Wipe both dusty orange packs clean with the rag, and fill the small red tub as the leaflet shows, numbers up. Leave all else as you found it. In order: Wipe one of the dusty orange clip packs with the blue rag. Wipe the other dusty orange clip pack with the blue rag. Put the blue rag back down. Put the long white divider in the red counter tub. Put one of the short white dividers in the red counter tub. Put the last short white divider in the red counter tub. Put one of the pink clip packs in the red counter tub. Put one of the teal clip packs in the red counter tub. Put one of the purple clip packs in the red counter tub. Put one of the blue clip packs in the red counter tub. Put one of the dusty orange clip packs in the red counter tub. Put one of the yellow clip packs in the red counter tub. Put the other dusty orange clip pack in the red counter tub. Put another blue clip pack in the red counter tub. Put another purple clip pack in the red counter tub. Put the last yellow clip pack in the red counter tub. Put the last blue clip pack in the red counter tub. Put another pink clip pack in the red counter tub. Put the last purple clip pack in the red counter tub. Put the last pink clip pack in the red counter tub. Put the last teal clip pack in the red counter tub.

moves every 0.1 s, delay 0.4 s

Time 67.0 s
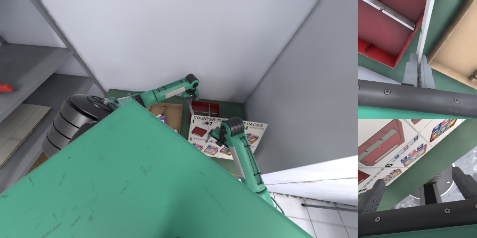C558 R555663307500600500577500436110e582644225 L523682397499600500401499485003e444622347

L504499496500502499500
hold
hold
L502502509504499507500
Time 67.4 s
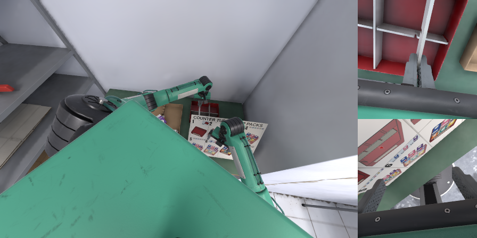C558 R555663307500600500577500436110e582644225 L541682392499600500401499514003e457622349

L504506519507499513500
L505510518507499512500
L502512511506500508500
L499508501
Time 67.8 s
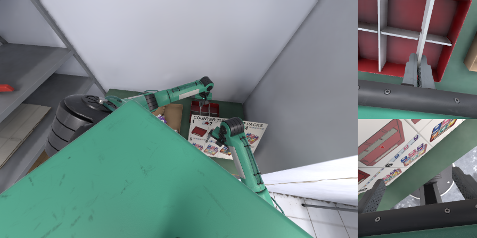C558 R555663307500600500577500436110e582644225 L542682391500600500401500516003e458622349

L499501495
L499501494498500500500
L500503497496500501500
L501505498496500501500
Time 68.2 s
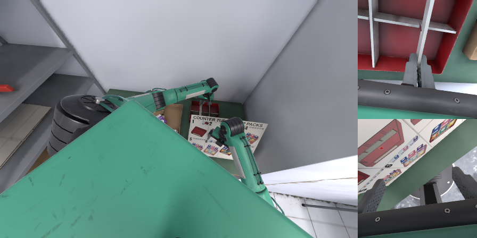C558 R554664307500600500577500436110e581644225 L543686398485598509402484514003e468619350

L501505499497500500500
L499504499
L499502499
L500501499
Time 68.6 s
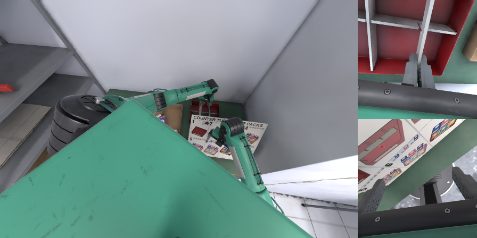C558 R555663307500600500577500436110e582644225 L543688398484598507403483515003e470619350

L502501499
L503501499
L503501498
L503501498
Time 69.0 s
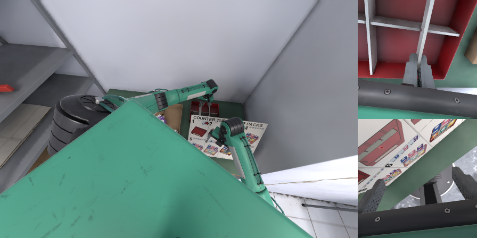C558 R555663307500600500577500436110e582644225 L543690398484599504403483515003e471619349

L503501498499499498500
L502502498498499494500
L500503498498499491500
L498504499498499491500
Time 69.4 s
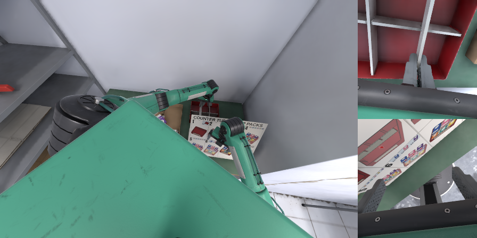C558 R555663307500600500577500436110e582644225 L544690398483598505403483516003e473619349

L497504499497499492500
L496506499497499494500
L496507499497499495500
hold
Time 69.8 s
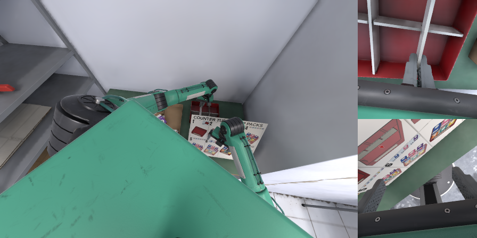C558 R555663308500600500577500436110e582644225 L545691398490599504402489516003e470620349

L497506500
hold
hold
L497495499
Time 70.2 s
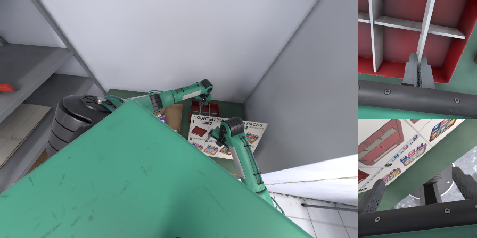C558 R555663308500600500577500436110e582644226 L544691398500600503401500517003e464622349

L497484499
L499471498
L499467493
L499473484
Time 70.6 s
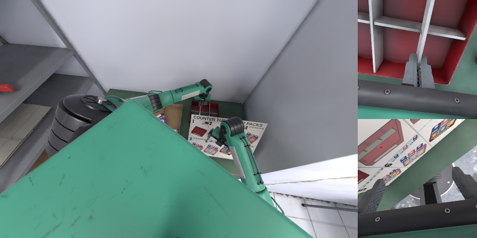C558 R555664308500600500577500436110e582644226 L544691399501600502401501516003e464622349

L499484479e495505496
L499493485
L500497494499500501500
hold
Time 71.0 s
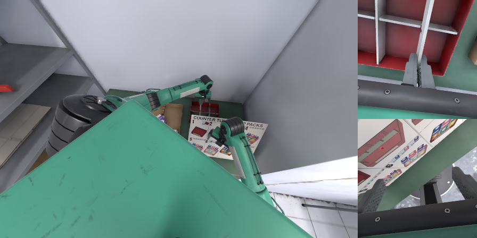C558 R555663307500600500577500436110e582643225 L543682397501600501401501516003e460620350

hold
L500504504502500504500
L501509509503499507500
L503513513504499510500
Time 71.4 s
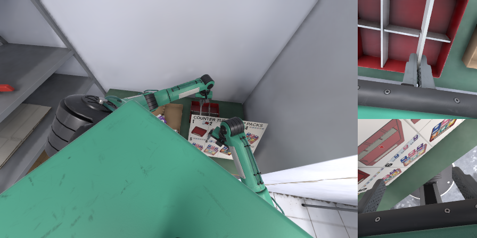C558 R555663307500600500577500436110e582644225 L543678392500600500401500516003e458621349

L504515514504499511500
L503514510503499507500
L500511503502499503500
L498505496
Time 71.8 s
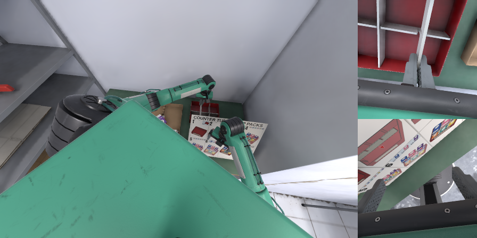C558 R555663307500600500577500436110e582644225 L543680394495600502401494515003e462621350

L498501493500500500500
L499501495498500500500
L500503498496500501500
L501505499496500501500
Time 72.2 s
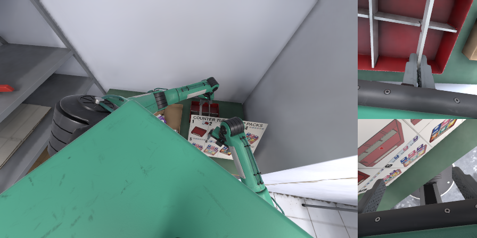C558 R554664307500600500577500436110e581643225 L543687398484599505402483513003e470619349

L501505498497500501500
L500503499
L500502499
L500501499
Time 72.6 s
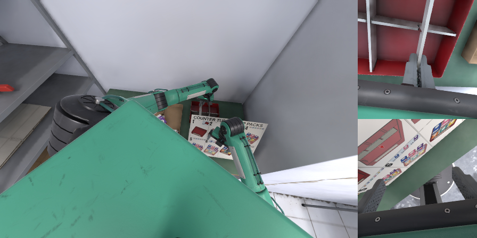C558 R555663307500600500577500436110e582644225 L543688397483599503402483514003e472619349

L501501499
L503500498
L503500498
L504500498500500498500
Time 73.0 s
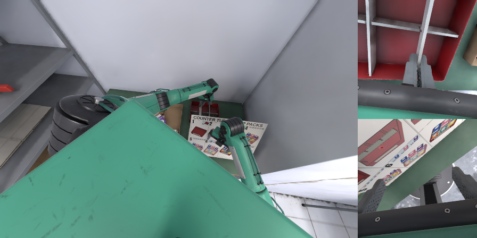C558 R555663307500600500577500436110e582644225 L543690397482598500403483514003e474619349

L504499498500500496500
L501499499499500494500
L499500499498499492500
L497502499498499492500
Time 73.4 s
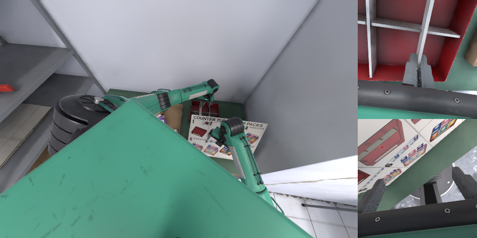C558 R555663307500600500577500436110e582644225 L544691397482598500403482515003e475619349

L496501499499500493500
L496502499499500494500
L496502500499500495500
hold
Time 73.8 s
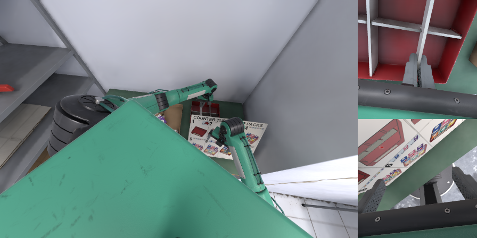C558 R555663307500600500577500436110e582644225 L544691397490599499402490514003e471620349

L497500499
L498499499
hold
hold
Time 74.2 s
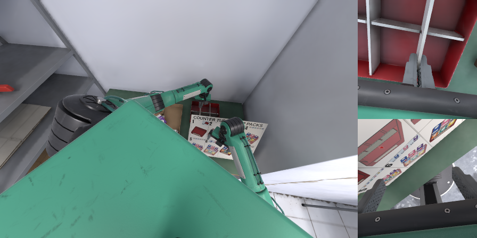C558 R555663307500600500577500436110e582644225 L544693398500600497401500515003e466622348

L499504499
L499513499
L499519498
L499521498
L499516498
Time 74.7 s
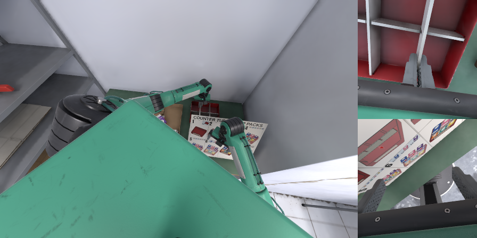C558 R555663307500600500577500436110e582644225 L543693398500600497401501515003e465622348

hold
hold
L499499499500500500515
hold
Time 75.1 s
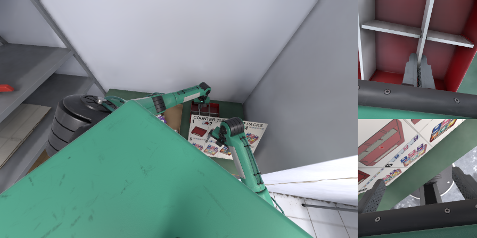C558 R555663307500600500577500436110e582644225 L543701397500600496401501515003e468623346

hold
hold
hold
L500492498
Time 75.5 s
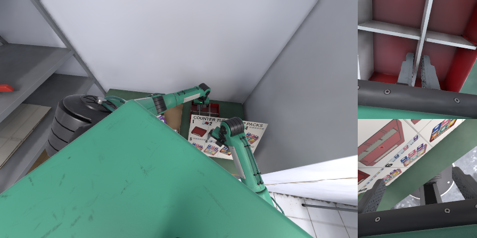C558 R555663307500600500577500436110e582644225 L543702398500600496401500515018e469623346

L500482498
L495467497501498500500
L488454496502495500540
L474454491504490500540
L458465484506484500540
